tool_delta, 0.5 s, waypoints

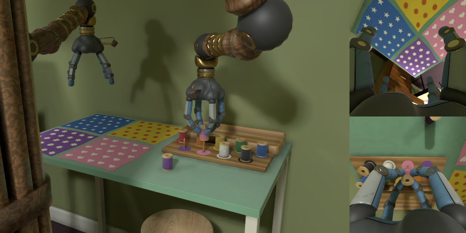R 105 345 1094, 0 100 0, -31 0 95, 28, tips 0 -24 178, 24 -1 177, 0 24 178, -25 0 178. L -355 216 1371, 0 100 0, 89 0 -45, 195, tips 0 110 179, 110 0 179, 0 -110 179, -110 0 179. Base. Camera 1232, 0 27 96, 100 0 0

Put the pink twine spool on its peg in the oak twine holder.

R501500513500499500485t500509495i487501493m501486493r515501492 L500500500 B500500500
